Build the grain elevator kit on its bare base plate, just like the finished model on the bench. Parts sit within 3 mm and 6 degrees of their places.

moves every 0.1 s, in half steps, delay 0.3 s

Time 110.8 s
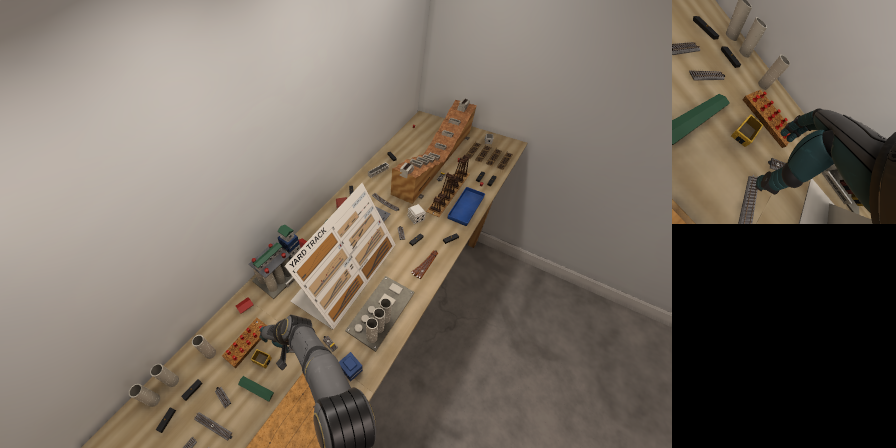C549 R429747345501600500411501545062t513502605i518577605m504577605e489657280

R489524498
R498510501
hold
hold
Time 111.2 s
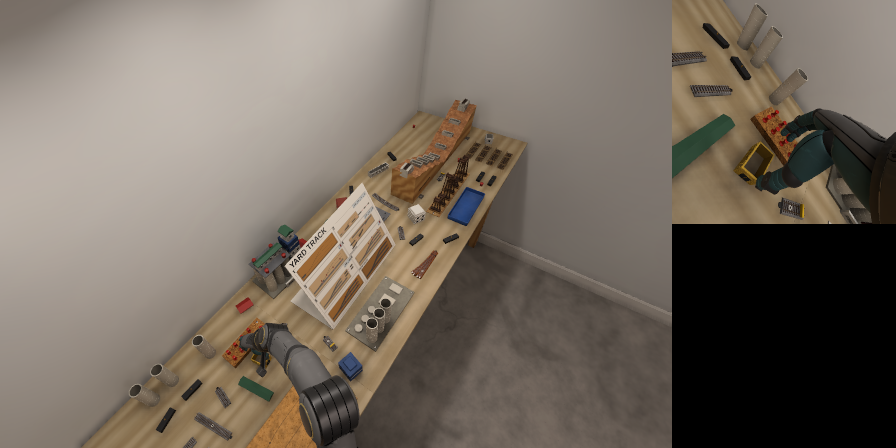C549 R419753343500600500409500541062t513502605i518577605m504577605e484662285

hold
hold
hold
R502500499
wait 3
R501512502
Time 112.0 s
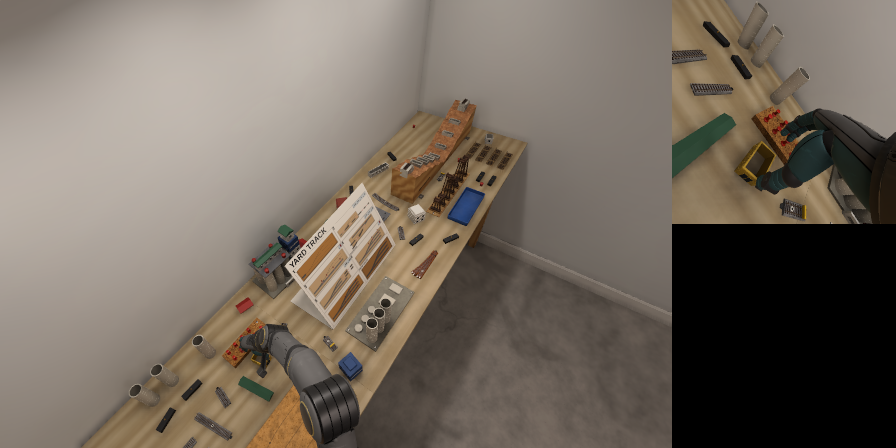C549 R419753343500600500409500541062t513502605i518577605m504577605e485662285

R501528502
R500548500
R500558500t500502500i500498500m500497500
R500556500t500504500i500496500m500495500
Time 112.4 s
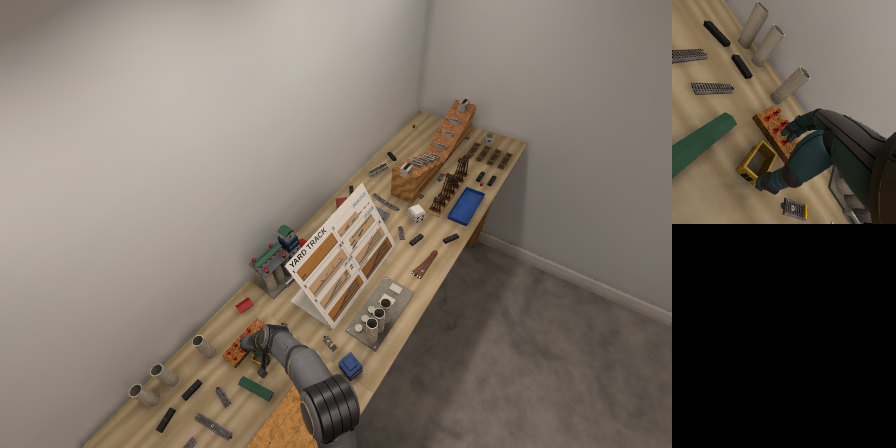C549 R419755343500600500409500541062t513502605i518577605m504577605e485663286

R500544500i500496500m500495500
R500526500t499504500i500496500m500495500
Rt499504500i500496500m500495500
R500502500t500504500i500495500m500495500
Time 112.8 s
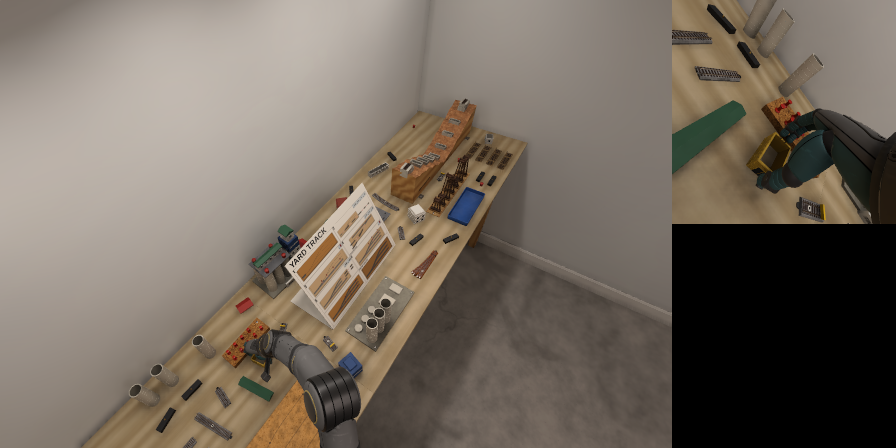C549 R419765343500600500409500541056t513505605i517573605m504573605e485667291

Rt500504500i500495500m500495500
Rt500504500i500495500m500498500
Rt500499500i500499500
Rt500504500i500498500
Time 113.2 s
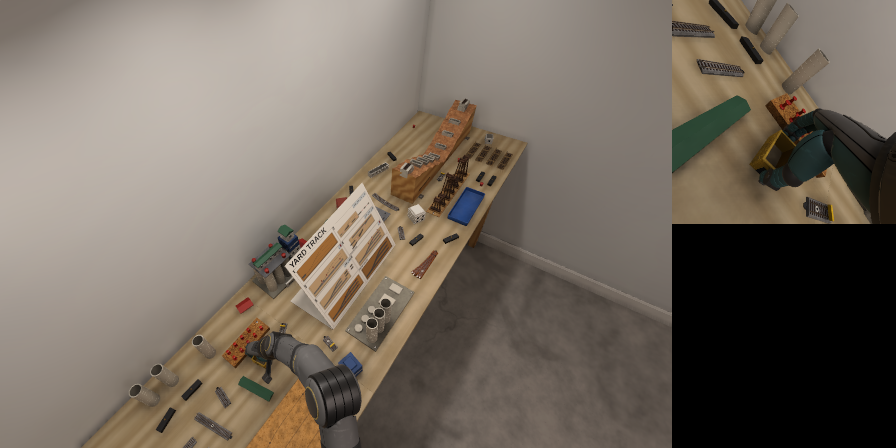C549 R419766343500600500409500541048t513508605i517569605m504568605e485668292

R500496500t501509499i500496499m500497499
R501478502t501512499i500494499
R510456503
R543434512500504500500t500512499i500492499m500495499
R585422521500506500500
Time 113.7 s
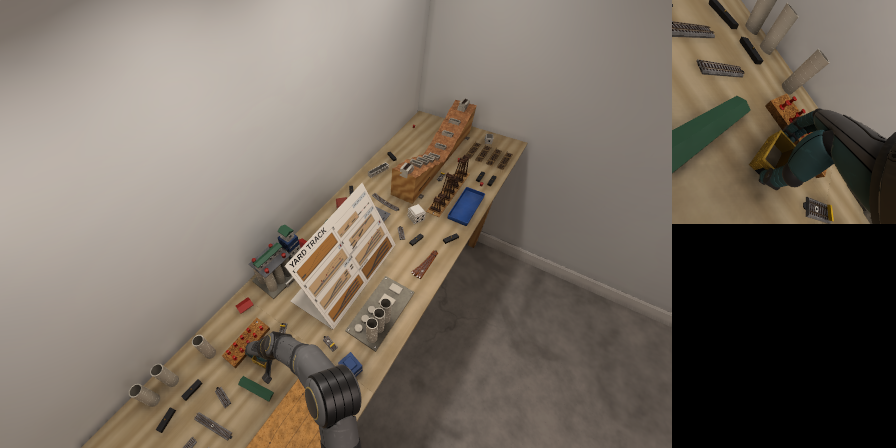C549 R419765343500600500409500541046t513509605i517567605m504567605e485668291

R621418531500510500500
R637422536498510501500
R644430537497510499500
R647438539499510498500
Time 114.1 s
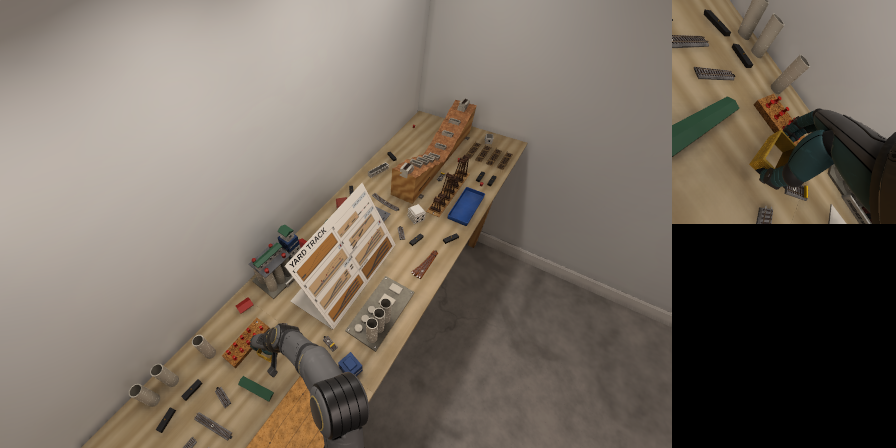C549 R431753346500600501410500543045t513509605i518567605m504567605e492661284

R649450538499510498500
R644462537500512500500
R621478531
R588488523500508500500
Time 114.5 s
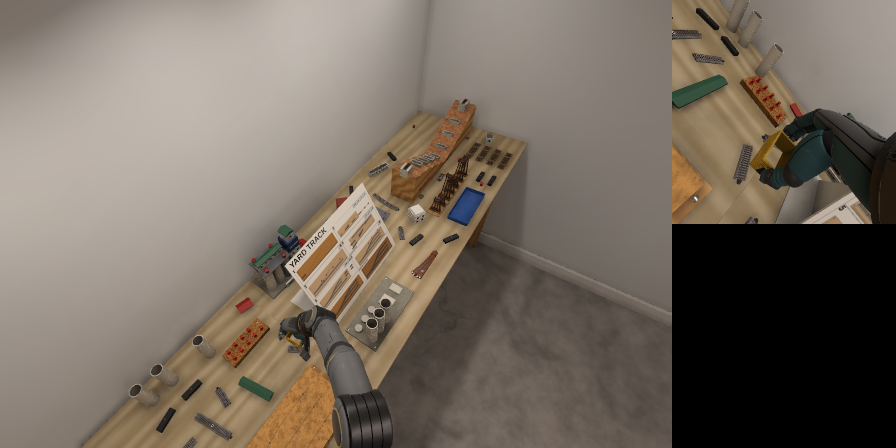C549 R456742352500600500413500549045t513509605i518567605m504567605e500656277

R550496513
hold
hold
hold
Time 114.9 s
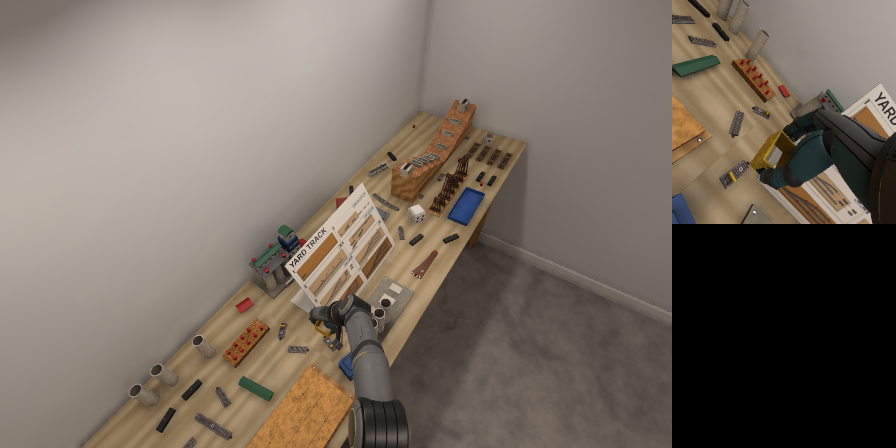C549 R474739356500600500415500553045t513509605i518567605m504567605e505656276

hold
hold
R498500501
R496500501
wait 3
